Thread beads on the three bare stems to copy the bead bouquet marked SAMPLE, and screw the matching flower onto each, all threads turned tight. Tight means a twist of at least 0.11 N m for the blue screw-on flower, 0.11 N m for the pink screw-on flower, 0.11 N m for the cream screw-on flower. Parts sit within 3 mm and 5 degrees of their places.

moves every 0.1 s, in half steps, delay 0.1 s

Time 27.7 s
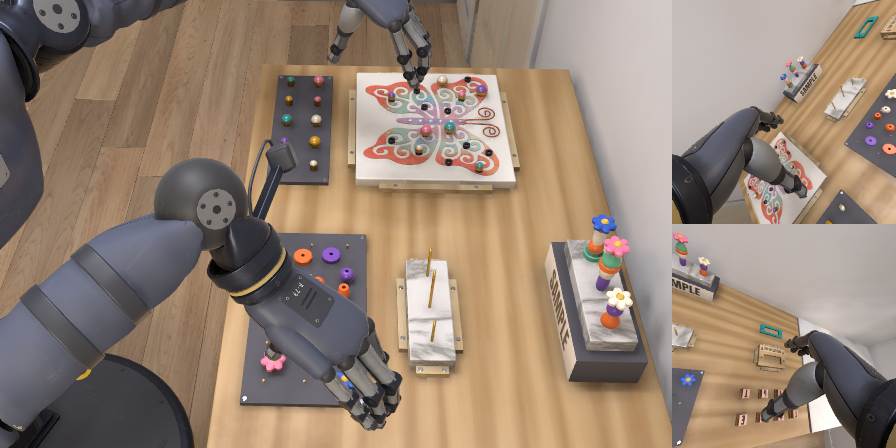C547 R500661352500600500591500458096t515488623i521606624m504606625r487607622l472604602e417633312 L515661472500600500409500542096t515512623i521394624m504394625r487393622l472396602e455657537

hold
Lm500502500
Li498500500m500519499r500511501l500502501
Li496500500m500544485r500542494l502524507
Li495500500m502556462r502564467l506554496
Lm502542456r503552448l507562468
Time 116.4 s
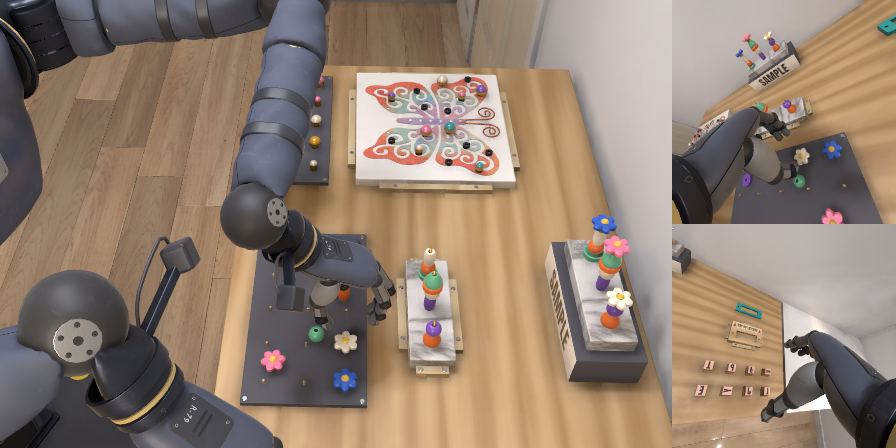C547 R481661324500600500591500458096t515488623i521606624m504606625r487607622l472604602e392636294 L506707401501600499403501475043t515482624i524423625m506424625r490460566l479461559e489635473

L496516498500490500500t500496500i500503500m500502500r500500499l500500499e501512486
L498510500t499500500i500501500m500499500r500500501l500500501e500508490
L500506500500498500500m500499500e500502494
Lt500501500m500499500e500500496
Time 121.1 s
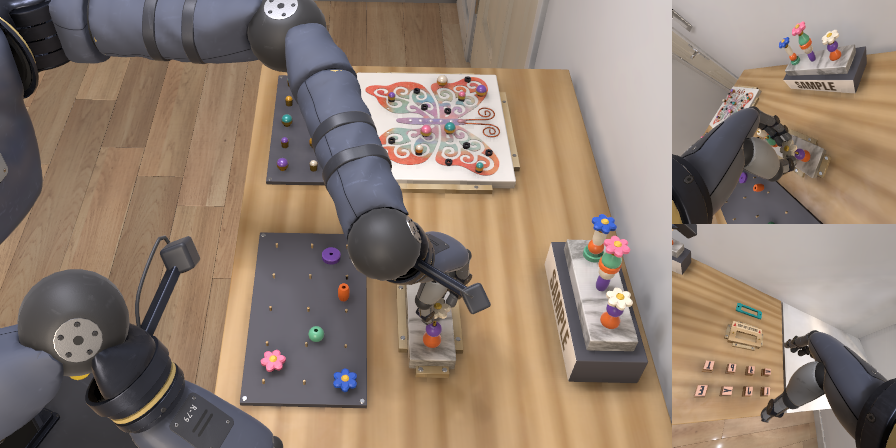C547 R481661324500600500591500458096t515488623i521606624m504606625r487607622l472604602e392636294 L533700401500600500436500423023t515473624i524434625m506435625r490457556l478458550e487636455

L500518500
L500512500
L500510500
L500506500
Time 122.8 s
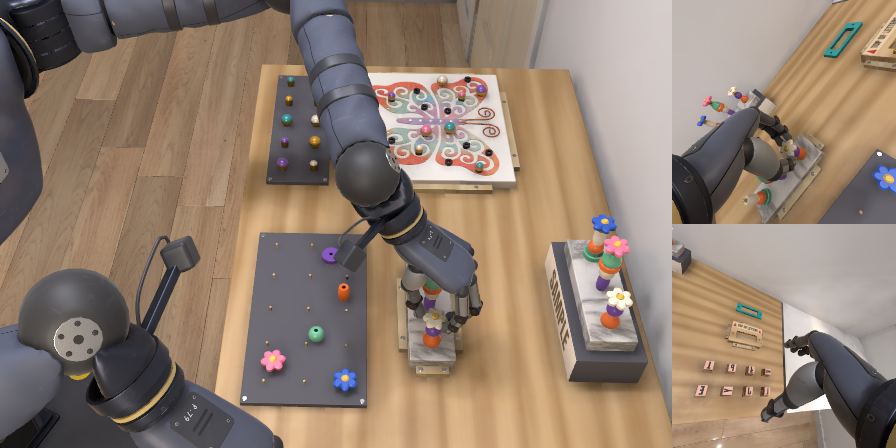C547 R481661324500600500591500458096t515488623i521606624m504606625r487607622l472604602e392636294 L533705401500600500411500546023t515473624i524434625m506435625r490457556l478458550e487635487

L500502500498568502500
L500502502498566502500t501491498i500505499m500505499
L500500502500562500500t500498500i500501500m500501500
L500500500500544500500t500501500i500499500m500499500e502518496
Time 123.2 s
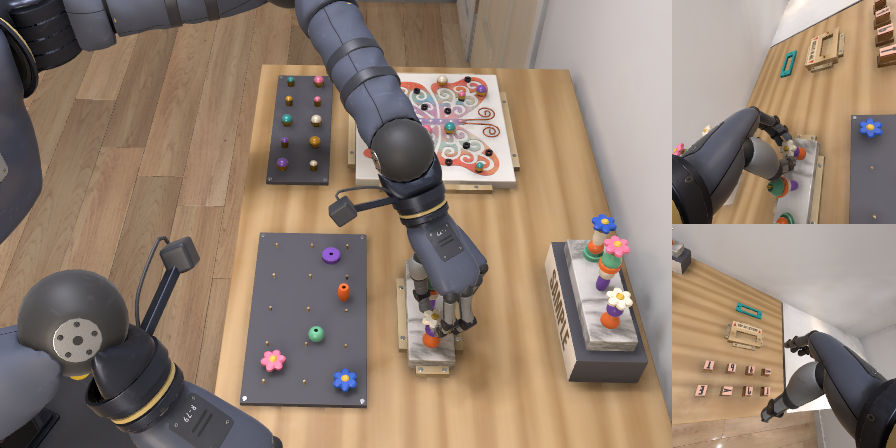C547 R481661324500600500591500458096t515488623i521606624m504606625r487607622l472604602e392636294 L533705401500600500447500585023t514473624i524434625m506434625r490457556l478458550e487638491

L500502500500498500500t500502500i499498500m500498500
L500500500500456500500t500503500i500496500m500496500
L498500500500438500500t500504500i500495500m500495500r500500501l500500501e498470498
L500500500500434498500t501504500m500496500r500502504l500502504e502498494
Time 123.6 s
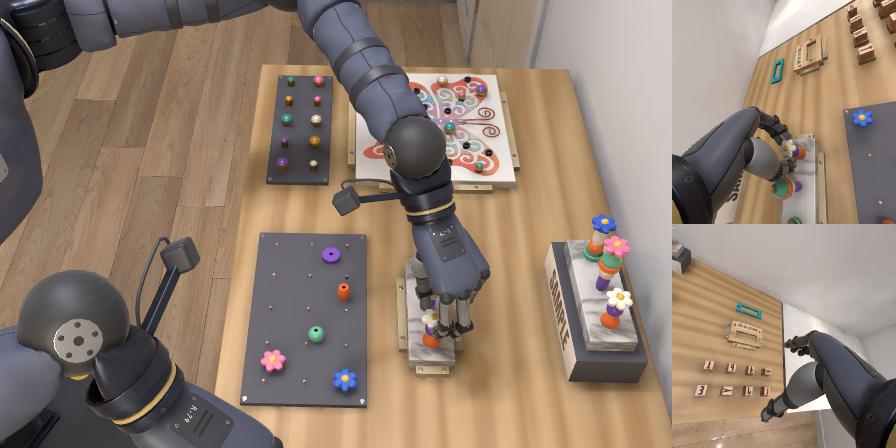C547 R481661324500600500591500458096t515488623i521606624m504606625r487607622l472604602e392636294 L533705401499600500450499586028t514475624i523431626m506432626r490457556l478458550e487637491

L500500500500434498500r500501504l501503504e504526494
L502500500500422500500r500502507l501501503e507534480
L502500500500404500500l501500502
L500498498500392500500m501500500r500500504l500500502
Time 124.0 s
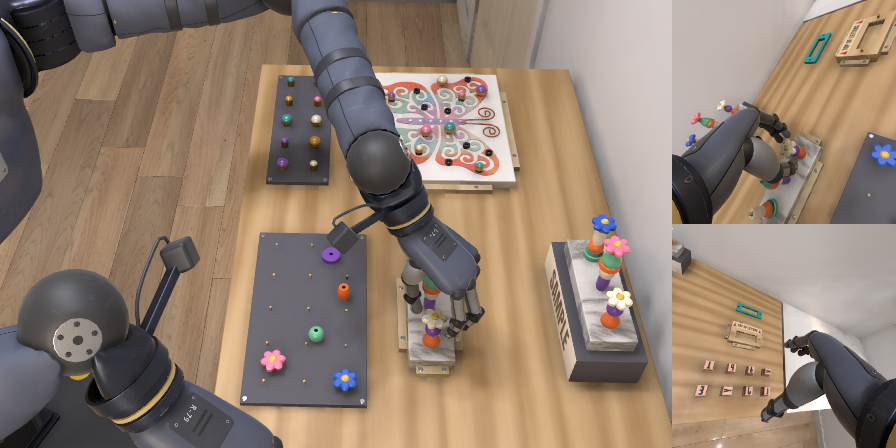C547 R481661324500600500591500458096t515488623i521606624m504606625r487607622l472604602e392636294 L533705401499600500414499551036t515479624i524428626m506428626r490459560l478461554e487640489

L500498496500388498500r500500502e512502407
L500500498502386500500r500500502l500500502
Re500502500 L500500500502386500500t500499500i500501500m500501500l501501503e501502390
L498500500502398500500t500495500i500506500m500506500
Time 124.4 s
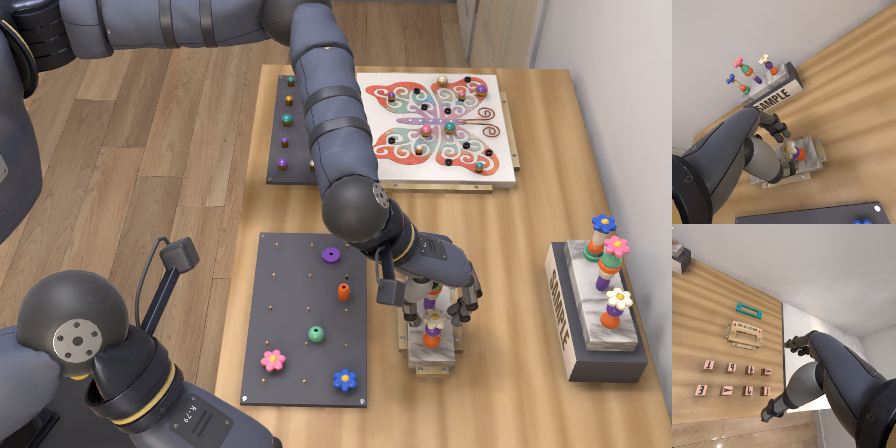C547 R481662324500600500591500458096t515488623i521606624m504606625r487607622l472604602e392636294 L533705401500600499404500473036t515479624i524428626m507428626r490459565l478460557e489641472

L498498500502420500500r500500501
L496500500502450502500t500495500i500506500m500506500l500500501e494506450
L498500500500478502500t500498500i500506500m500506500
Lt500501500i500503500m500501500
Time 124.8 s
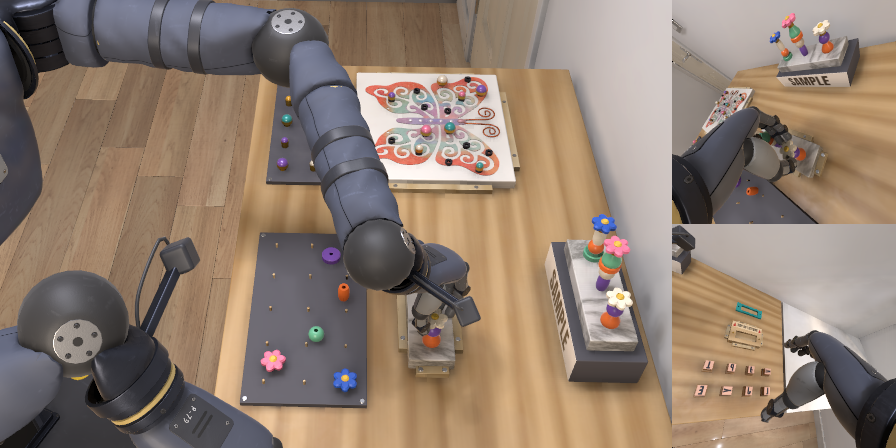C547 R481662324500600500591500458096t515488623i521606624m504606625r487607622l472604602e392636294 L533705401500600500435500424027t515475625i524433626m507433626r490460566l479461559e488643456

Lt501494499i499503499m500503498r500500499
Lt501488497i499504498m499505497r500500497l500499498
L500500500500518500500t502486496i499505498l501500497
L500500500500546500500t501490498i499505499r500500497l501499497
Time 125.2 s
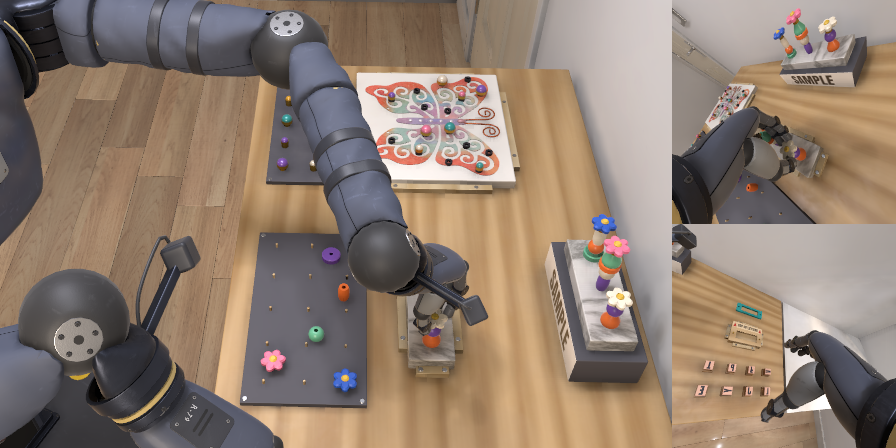C547 R481661324500600500591500458096t515488623i521606624m504606625r487607622l472604602e392636294 L533705401500600500437500423025t515474624i524435626m506435625r490460565l479461559e488643455

L500498502500576500500i499505499r500500497l501499497
L500498502500598500500r500500497e506482588
L500500500500610500500i499506498r500500497l500500498
L500500500500614500500t500488497r500500497l500500498e495486598
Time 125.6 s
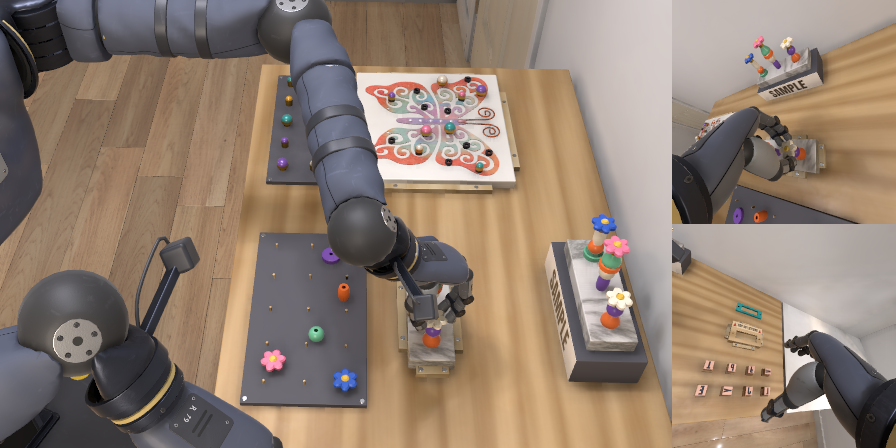C547 R481661324500600500591500458096t515488623i521606624m504606625r487607622l472604602e392636294 L533705401500600500407500463024t515474624i523435626m506435625r490459561l479460555e489641468

L500500500498612500500t500487496i499507498m500506498l500500498
L498500502498610500500t500486496r500499497l500499498e488494577
L498500502498600500500l500499498
L500500502498584500500t500488497e492500536
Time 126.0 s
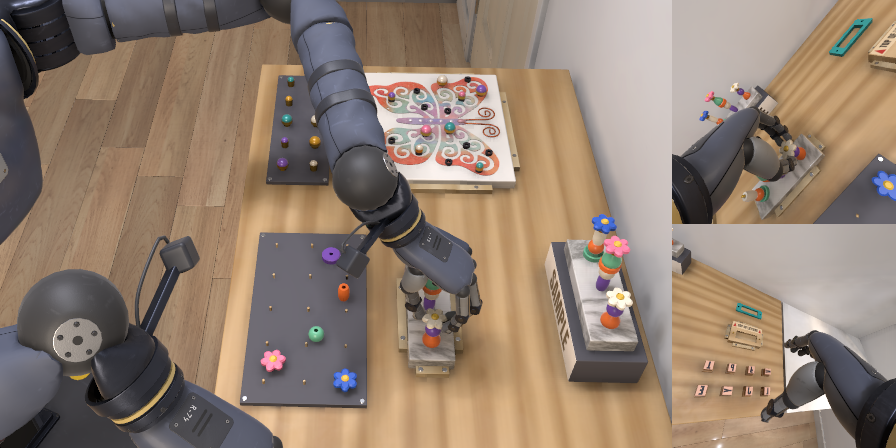C547 R481661324500600500591500458096t515488623i521606624m504606625r487607622l472604602e392636294 L533705401500600501409499542023t515473624i523434625m506435625r490459558l479460553e488639487

L500500500498574500500
R498500500 L500500500500568500500t500492498i499505498m500504498r500499499
L500500502500562502500t500498500i500501500m500501500r500499500
L502498500498544502500t500501500i500499500m500499500r500500501
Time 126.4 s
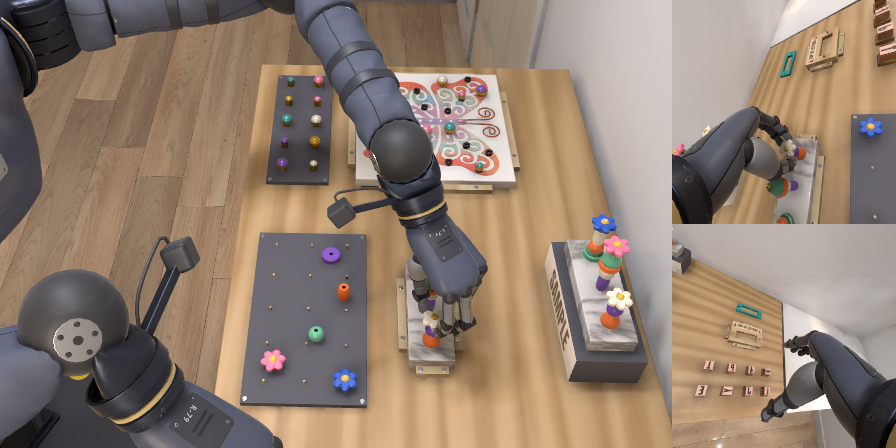C547 R481661324500600500591500458096t515488623i521606624m504606625r487607622l472604602e392636294 L533705401500600501447500585023t515473624i523434625m506434625r490459557l478459551e487640492

L502500500498498500500t500502500i500498500m500498500r500501501
L500500502500456498500t500503500i500496500m500496500
L498500502500436500500t500503500i500496500m500495500
L500500500500432500500i500496500e502498494
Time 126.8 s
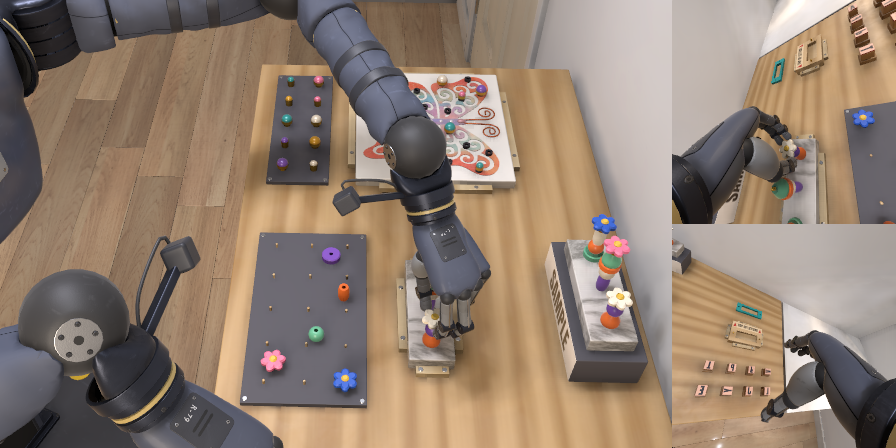C547 R481661324500600500591500458096t515488623i521606624m504606625r487607622l472604602e392636294 L533705401500600500450500586029t515475624i524431625m506432625r491459558l478459551e487641492

L500500498500428500500m500497500r500500502l500500502
L502500498500418500500t500501500i500499500l500501503
L502496498500408498500t500501500r500501506l501503504
L500498498500398500500m501500500l500501505
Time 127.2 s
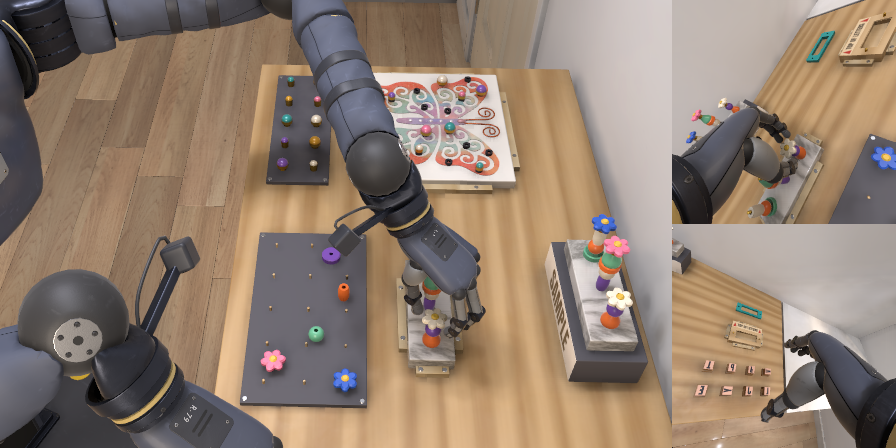C547 R481661324500600500591500458096t515488623i521606624m504606625r487607622l472604602e392636294 L533705401499600500412500548035t515478624i524428625m506428625r491459559l478459553e487640489

L498500498500390500500r499500503l500501504e512502409
L500502498502388500500r499500502
Re500500500 L500502500502386500500t500499500i500501500m500501500r500500503l501500502e501508390
L498502500502398502500t500495500i500505500m500505500
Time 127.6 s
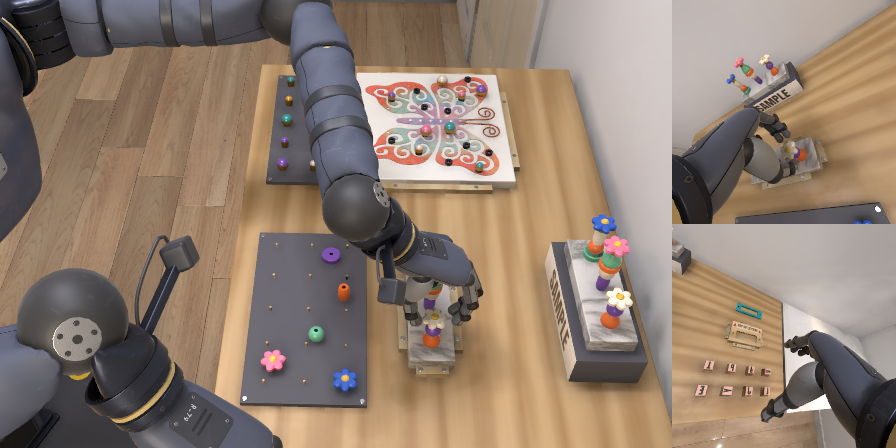C547 R481661324500600500591500458096t515488623i521606624m504606625r487607622l472604602e392636294 L534705401500600499404500473036t515478624i524428625m507428625r490460564l478461558e489641472

L496498498502420502500
L496500500502450502500t500501500i500505500m500505500
L498500502502478500500t500502500i500505500m500505500
L500500502500494500500i500505500m500505500
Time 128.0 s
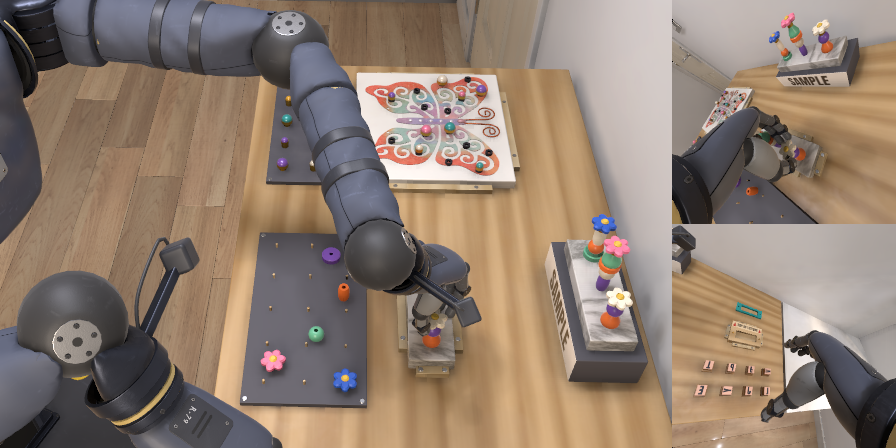C547 R481662324500600500591500458096t515488623i521606624m504606625r487607622l472604602e392636294 L533705401500600500435500424028t515475624i524433625m506432625r490460566l479461559e488644456

Li500505500m500506500
Lt501496499i500501499m500502499
Lt501490498i499503498m500503498r500500498l500500498
L498500498500518500500t501485497i499506498m499505497r500500497
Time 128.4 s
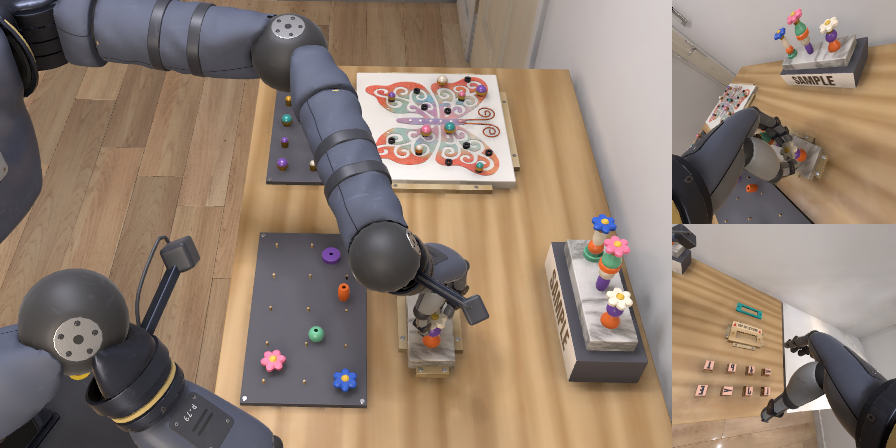C547 R481661324500600500591500458096t515488623i521606624m504606625r487607622l472604602e392636294 L533705401500600500437500422026t515477624i524436626m507436626r490460566l479461559e488644456

L500500498500548500500m499507497l500500497
Re500502500 L500500500500576500500i499508498r500500497e507480570
L500500500500598500500m500508497r500500497l501499498
L500500500500610500500l501499498
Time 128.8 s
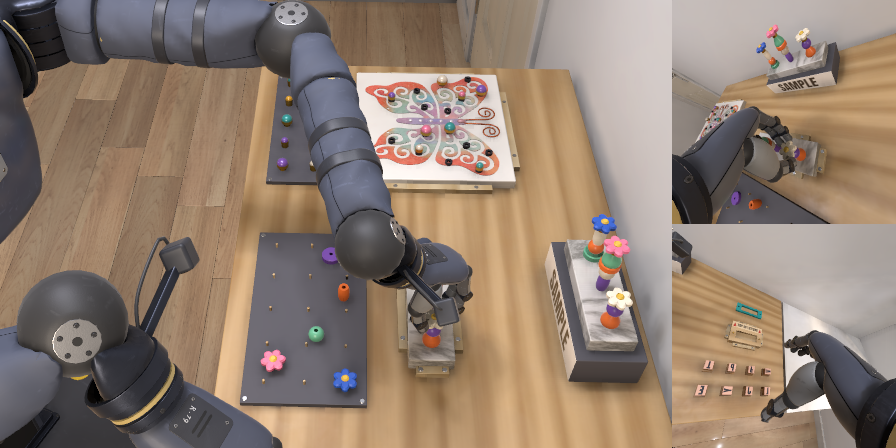C547 R481662324500600500591500458096t515488623i521606624m504606625r487607622l472604602e392636294 L533705401500600500416500446023t515474624i524436625m506436625r491460563l479461556e489642464

L498500500500614502500r500500497l501499498e495492600
L498500502500612502500
L498500502498610500500r499500497l500500498e486492579
L498500502498602500500
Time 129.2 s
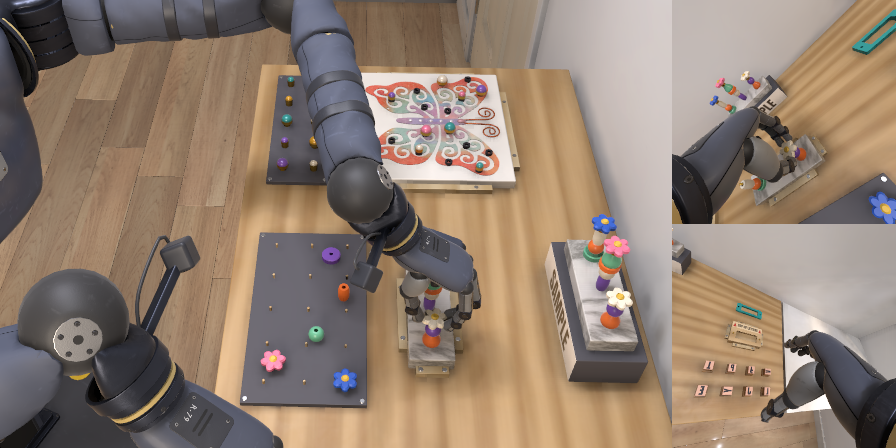C547 R481661324500600500591500458096t515488623i521606624m504606625r487607622l472604602e392636294 L533705401499600501403499524023t515474624i524436625m506436625r491460560l479460554e488640483

L498500502498586500500r500499498l500500498e492496534
L500500502498574502500
L500500502500568500500t500493499i499505499m500504499l500500499
L500500502500564500500t500499500i500501500m500501500r500501501l500500501
